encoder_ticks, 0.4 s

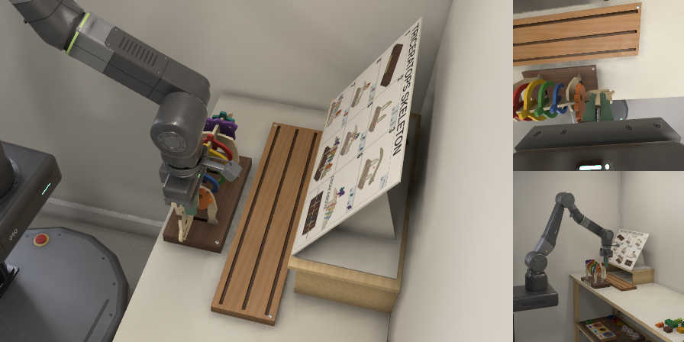R joints -8 35 86 3 59 2, 551 15 163, 0 5 -100, 7 -100 -5, 6. Torso joints 419. Camera 880 -601 1072, -20 62 -76, 95 32 0
1957,2447,3028,2087,2714,2075,6,419

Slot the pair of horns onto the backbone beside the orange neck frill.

1955,2453,3032,2088,2706,2076,0,419
